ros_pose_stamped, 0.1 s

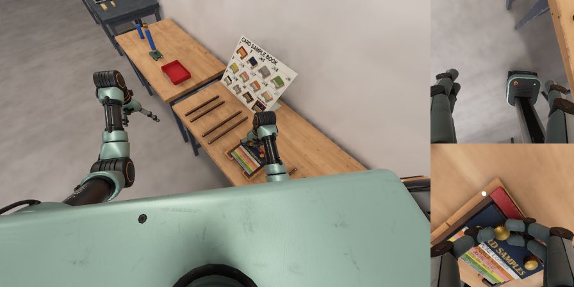R 428 -242 898, 0 0 -100, -7 -100 0, 13, tips 0 -18 130, 12 12 130, -12 13 130. L 566 306 1021, 0 0 -100, 0 -100 0, 126, tips 0 75 145, 12 -74 147, -12 -74 147. Base. Camera 116 -7 1609, 43 -5 -90, -12 -99 0
right_pose: {position: {x: 0.4278, y: -0.2416, z: 0.8984}, orientation: {x: -0.999, y: 0.035, z: 0.000, w: 0.002}}
right_gripper: {position: 0.0132}
right_thumb: {thumb_x: 0.0000, thumb_y: -0.0177, thumb_z: 0.1296}
right_index: {index_x: 0.0115, index_y: 0.0122, index_z: 0.1304}
right_middle: {middle_x: -0.0115, middle_y: 0.0130, middle_z: 0.1304}
left_pose: {position: {x: 0.5660, y: 0.3055, z: 1.0208}, orientation: {x: 1.000, y: 0.000, z: -0.001, w: 0.000}}
left_gripper: {position: 0.1261}
left_thumb: {thumb_x: 0.0000, thumb_y: 0.0751, thumb_z: 0.1455}
left_index: {index_x: 0.0115, index_y: -0.0741, index_z: 0.1465}
left_middle: {middle_x: -0.0115, middle_y: -0.0741, middle_z: 0.1465}
base: {forward: 0.0000, left: 0.0000, turn_left: 0.000}

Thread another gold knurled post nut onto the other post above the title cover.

right_pose: {position: {x: 0.4268, y: -0.2411, z: 0.8980}, orientation: {x: -0.960, y: 0.279, z: 0.000, w: 0.001}}
right_gripper: {position: 0.0000}
right_thumb: {thumb_x: 0.0000, thumb_y: -0.0067, thumb_z: 0.1239}
right_index: {index_x: 0.0115, index_y: 0.0033, index_z: 0.1249}
right_middle: {middle_x: -0.0115, middle_y: 0.0024, middle_z: 0.1249}
left_pose: {position: {x: 0.5657, y: 0.3054, z: 1.0211}, orientation: {x: 1.000, y: 0.000, z: -0.001, w: 0.000}}
base: {forward: 0.0001, left: 0.0002, turn_left: 0.000}
